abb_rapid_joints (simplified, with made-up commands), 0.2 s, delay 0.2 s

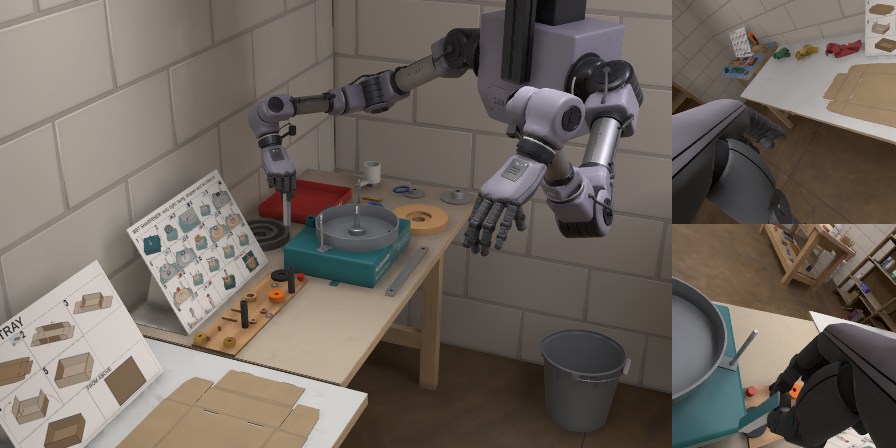R joints 8 58 81 94 -91 -85, 401 -524 219, 0 0 -100, 19 98 0, 2, tips 14 33 124, 21 56 125, 5 45 63, -12 42 56, -28 39 51. L joints 54 27 96 28 -112 3, 593 425 527, 0 0 -100, -100 0 0, 96, tips 15 12 123, 26 -105 124, 5 -106 125, -16 -106 122, -40 -102 103. Torso joints 663. Base. Camera 1626 1371 1202, -53 -73 -43, -80 60 -1
T_ROB_R: MoveAbsJ [8.4,57.8,81.3,93.8,-90.9,-85.0], v10, fine, tool0;
T_ROB_R: g_MoveTo 1.9;
T_ROB_R: Set_thumb [13.8,33.3,123.8];
T_ROB_R: Set_index [21.2,55.7,125.4];
T_ROB_R: Set_middle [5.0,44.6,62.9];
T_ROB_R: Set_ring [-11.7,42.1,55.7];
T_ROB_R: Set_little [-27.6,39.3,50.9];
T_ROB_L: MoveAbsJ [53.6,27.1,96.4,28.2,-112.3,3.2], v10, fine, tool0;
T_ROB_L: g_MoveTo 96.0;
T_ROB_L: Set_thumb [15.0,12.0,123.1];
T_ROB_L: Set_index [25.9,-105.4,124.4];
T_ROB_L: Set_middle [5.0,-106.2,125.3];
T_ROB_L: Set_ring [-16.1,-106.3,121.7];
T_ROB_L: Set_little [-39.7,-102.0,103.2];
Set_torso [663.1];
Set_base [0.0,0.0,0.0];

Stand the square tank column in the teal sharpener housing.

T_ROB_R: MoveAbsJ [-0.4,67.6,82.1,104.0,-97.1,-102.8], v300, fine, tool0;
T_ROB_R: g_MoveTo 0.0;
T_ROB_R: Set_thumb [17.0,46.6,119.9];
T_ROB_R: Set_index [20.2,42.0,119.5];
T_ROB_R: Set_middle [5.0,44.6,62.8];
T_ROB_R: Set_ring [-11.5,41.4,56.4];
T_ROB_R: Set_little [-27.3,39.4,50.9];
T_ROB_L: MoveAbsJ [53.6,27.0,96.5,28.1,-112.3,3.2], v10, fine, tool0;
Set_base [-0.1,-0.1,0.0];
